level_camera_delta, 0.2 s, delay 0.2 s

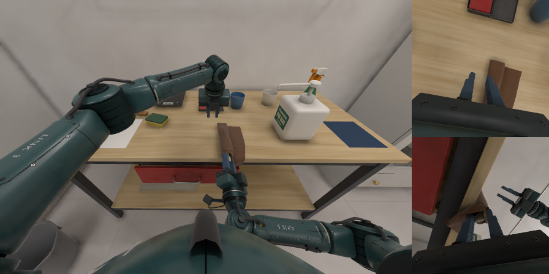R 82 397 318, 0 0 100, -63 -78 0, 27. L 29 322 501, -1 95 31, 100 1 -2, 24. Base. Head 0 42. Camera 1168, 0 67 74, 100 0 0

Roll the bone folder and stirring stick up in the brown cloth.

R505498500502500533494 L500500500 B500500500 E499500
